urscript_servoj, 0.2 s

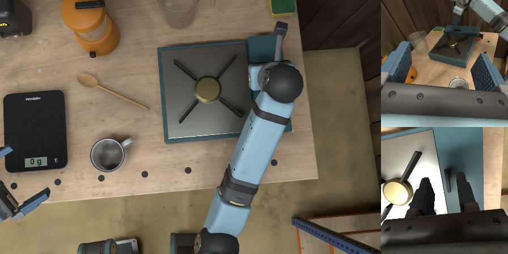R joints 26 -7 22 97 -7 -95 158, 654 -389 167, 42 0 -91, 0 -100 0, 36. L joints 17 43 -36 134 60 -27 149, 451 102 358, 46 -88 -7, -83 -41 -37, 94. Torso joints 485. Camera 430 -190 1030, 12 -2 -99, -9 -100 1
servoj([0.4546, -0.1251, 0.3774, 1.6842, -0.1230, -1.6527, 2.7502]) # right
rq_move(157) # right
servoj([0.3051, 0.7505, -0.6205, 2.3420, 1.0385, -0.4770, 2.6041]) # left
rq_move(0) # left
set_torso([0.485])

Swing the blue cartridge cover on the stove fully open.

servoj([0.4301, -0.1306, 0.3894, 1.6464, -0.1173, -1.5883, 2.7429]) # right
